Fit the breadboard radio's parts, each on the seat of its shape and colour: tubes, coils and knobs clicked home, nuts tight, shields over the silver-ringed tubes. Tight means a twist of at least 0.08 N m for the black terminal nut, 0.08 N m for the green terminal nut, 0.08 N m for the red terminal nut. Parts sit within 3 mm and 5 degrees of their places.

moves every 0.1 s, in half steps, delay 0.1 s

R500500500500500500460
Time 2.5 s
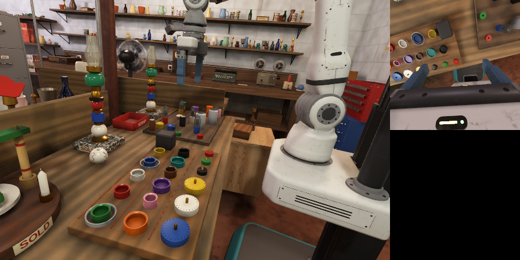C520 R496522414500600500542500591110e585434408

R501502509500500500460
R502504522499498498460
R504512542499498498460
R506524564500496500460
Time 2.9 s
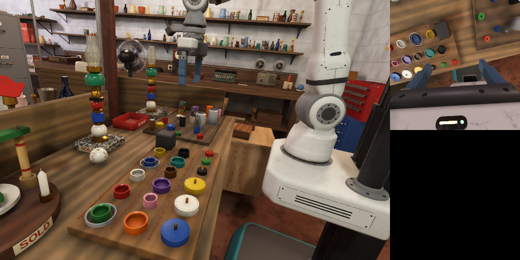C520 R496523419500600500542500591088e584434409

R507534582500494500460
R506538592500494500464
R507540596500494500500
R508542598501494502500
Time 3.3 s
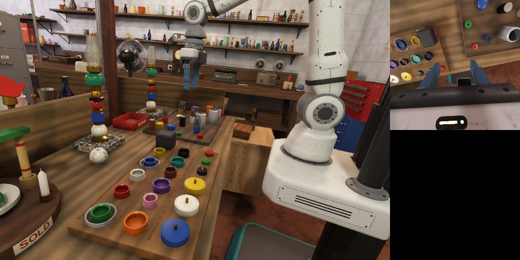C520 R497530435500600499538500592056e581435412

R508542598501494502500
R507542596502494499500
R507542596502494499500
R507542596501494502500
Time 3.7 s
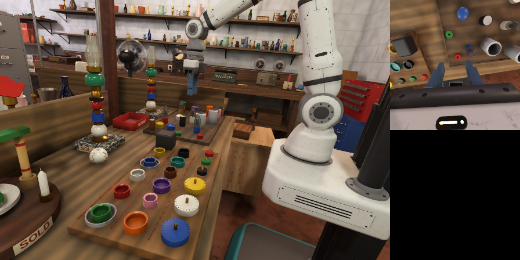C520 R499539456500600499534501594043e575437419

R508542598501494502500
R508542598502494499500
R505542597502494499500
R507540596500494500500
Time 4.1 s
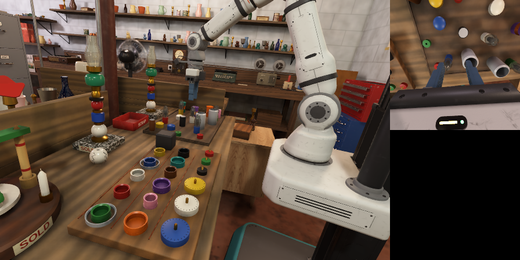C520 R500550479500600499529501596043e566443433

R508536591501496502500
R507532585503496501500
R505524567502496499500
R503516547
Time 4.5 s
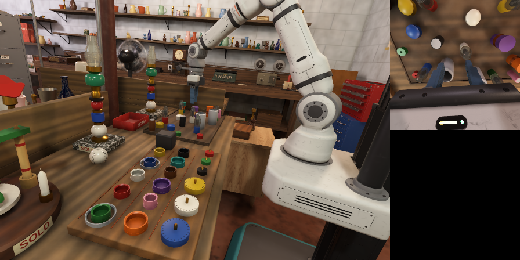C520 R502556495500600500526500597043e562448442

R502508527501498502500
hold
hold
R499500498
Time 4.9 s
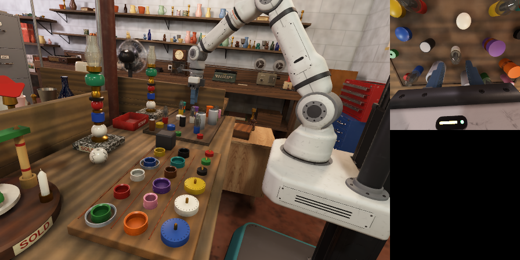C520 R502558500500600500525500597043e561450446

hold
R498508501
R498520504
R498538504
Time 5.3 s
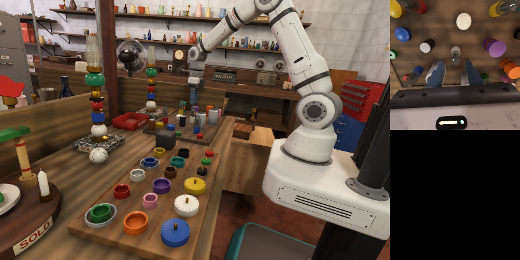C520 R502559501499600500525500597043e561450446

R499556503
R500564500
R502562499
R502548499
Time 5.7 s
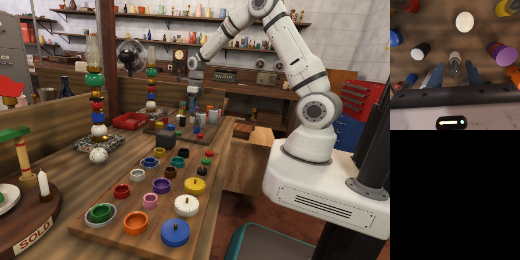C520 R502571501500600500525500597043e557454450

R500532500
R500518500
hold
hold
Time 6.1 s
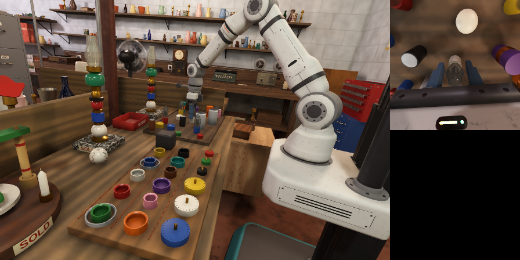C520 R502577501500600500525500597043e554457452

R500498500500500500460
R500500500500500500460
R500500500500500500460
R500500500500500500460
hold
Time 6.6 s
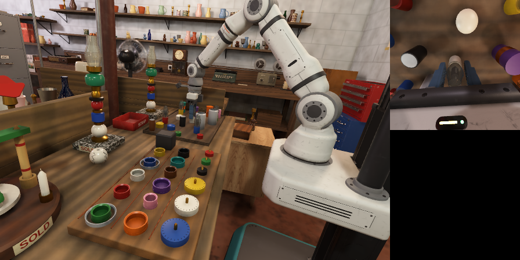C520 R502577501500600500525500597032e554457452

hold
hold
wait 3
R500478500
R499456498
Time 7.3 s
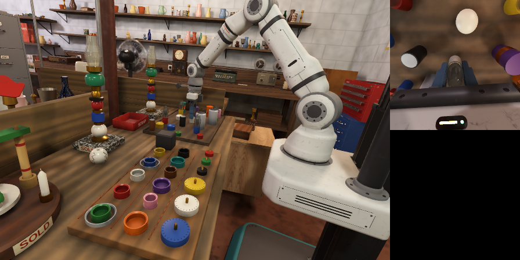C520 R502577501500600500525500597028e554458452

R498426489
R495410477
R490406457
R484414435
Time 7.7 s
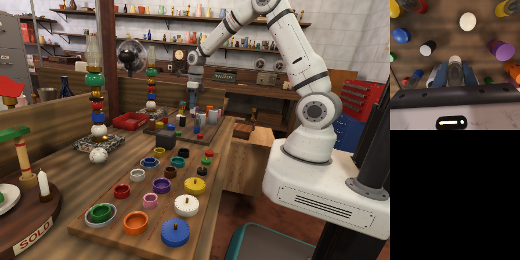C520 R501561498499600500525500597028e559452447

R477432416499500498500
R474450403
R473470397
R473482393
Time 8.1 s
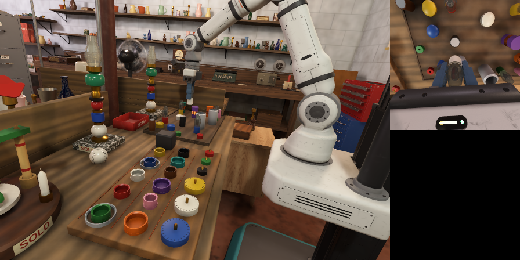C520 R496548479500600500525500597028e564444434

R473492390
R473498390
R472506391
R472510391
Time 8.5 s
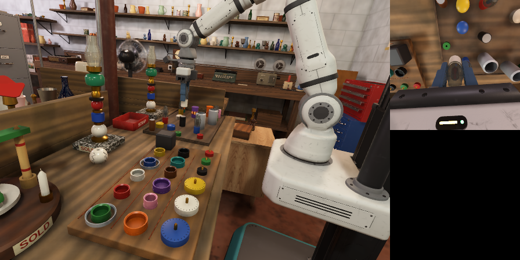C520 R490546456500600500525500597028e565441424

R472512391500500500500
R472512391
R472514391
R471516394
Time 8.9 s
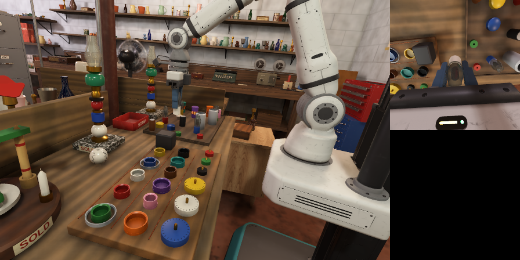C520 R484549433500600501525499597028e563441416

R473516393
R472516391
R472516391
R471518394
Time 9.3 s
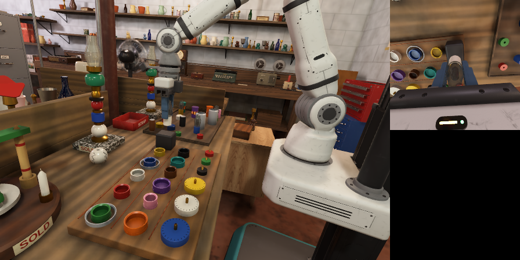C520 R477553407500600501525499597028e556443407

R471520394
R473524393
R473526393
R472528395
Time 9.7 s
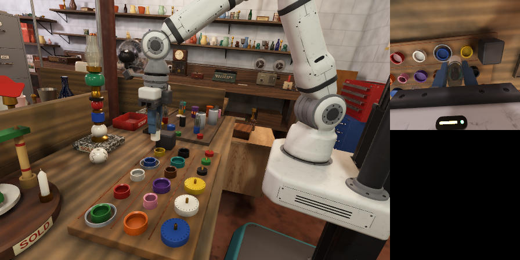C520 R472557387500600500525500597028e551447400

R473532404
R478534417
R484528439
R490520460
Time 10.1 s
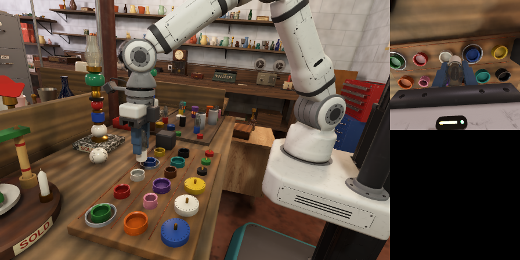C520 R467564367500600500525500597028e543453390

R493510481
hold
R500498500
hold
R500500500
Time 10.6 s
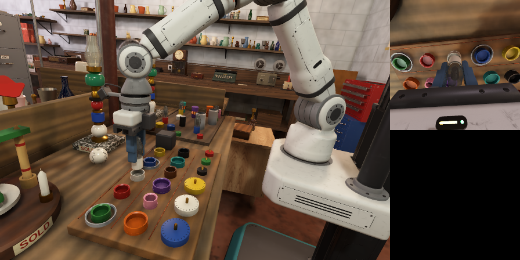C520 R466566363500600500525500597028e541456387

R502510499
R502518496
R502520496
R502518499
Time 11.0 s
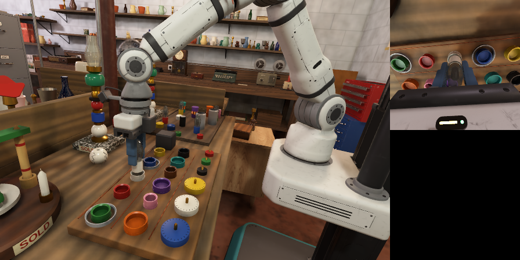C520 R466568363500600500525500597028e540456387

R500518500
R500518500
R500520500
R500522500
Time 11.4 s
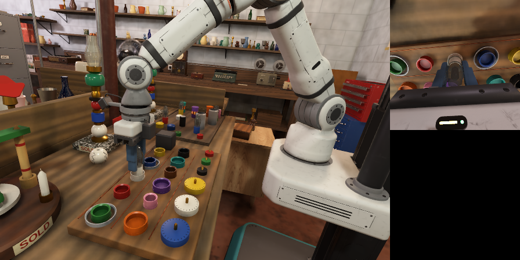C520 R466572363500600500525500597028e538458386

R500530500
R500532500
hold
R500530500
R500520500
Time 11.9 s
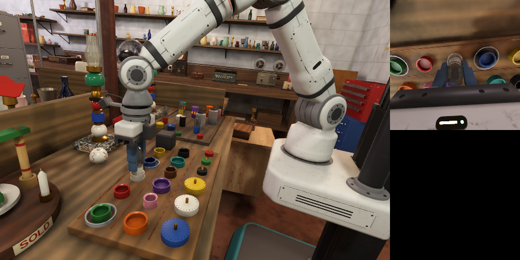C520 R466572363499600500525501597028e538458386

R500508500
R500500500
R500496500
R500494500
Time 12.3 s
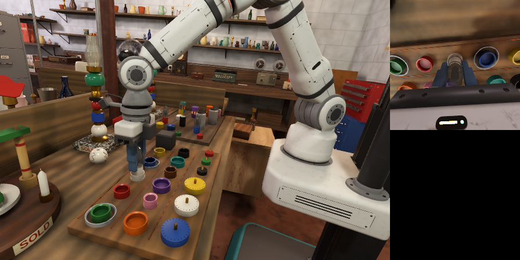C520 R466572363500600500525500597028e539458386

hold
hold
R500494500502500499512
hold
R500496500
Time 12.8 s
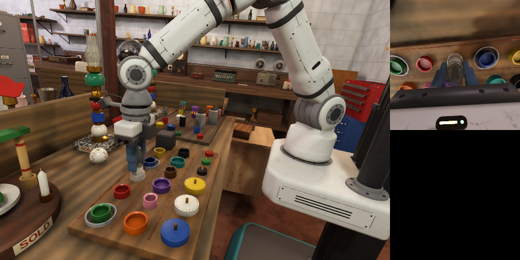C520 R466571363500600500525500597036e539458386

hold
R500492500
R501474502
R501452502
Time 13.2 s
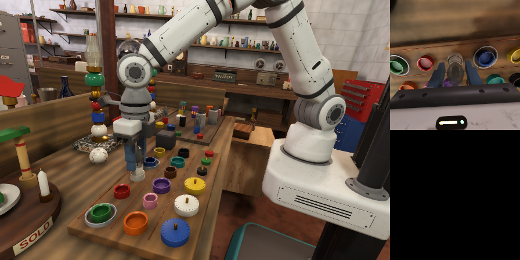C520 R466570363500600500525500597040e539458386

R500436500
R501436502
R501452509
R501472529500500500503
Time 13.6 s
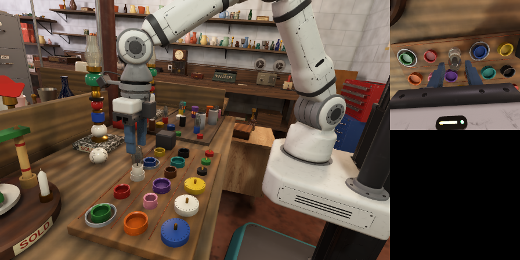C520 R466558363500600500525500597040e544453388

R500486554
R501494579
R502496597
R503496606
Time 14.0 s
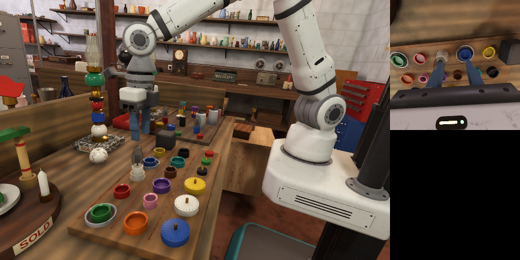C520 R466555376500600500525500597043e546451393

R502496608
R501496609500500500500
R502498608
R502498608
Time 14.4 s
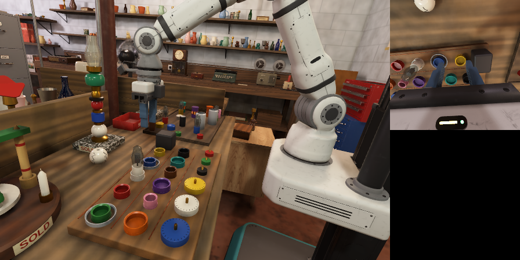C520 R467554399500600500525500597043e548448403

R502498608
R501498609
R501498609
R502498608
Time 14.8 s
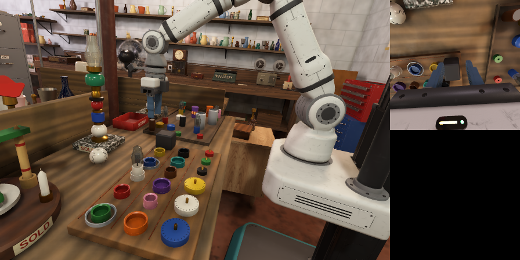C520 R467554423500600500525500597043e548448412

R501500607
R501502607
R501502609
R502502608
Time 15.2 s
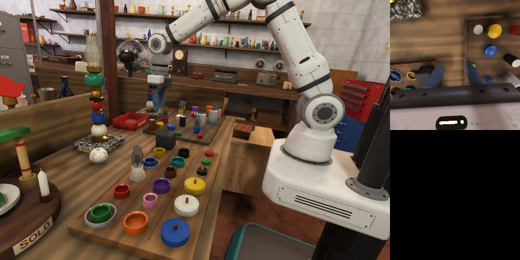C520 R467554446500600500525500597043e547450422

R502504608
R501506609
R501508609500500500500
R501510602
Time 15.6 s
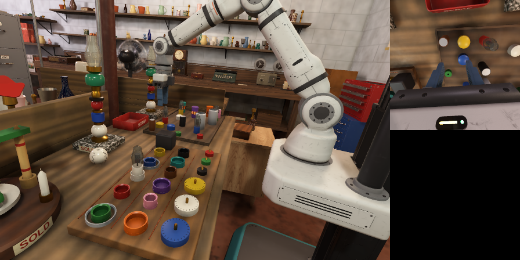C520 R468555469500600500525500597043e545455432

R502510592
R501510574
R500512554
R500508531
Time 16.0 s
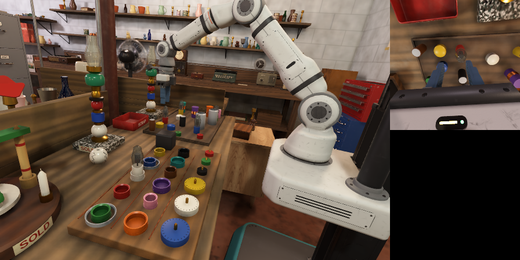C520 R468557487500600499525500597043e542461442

R500502512
hold
R500500500
hold
R500508500
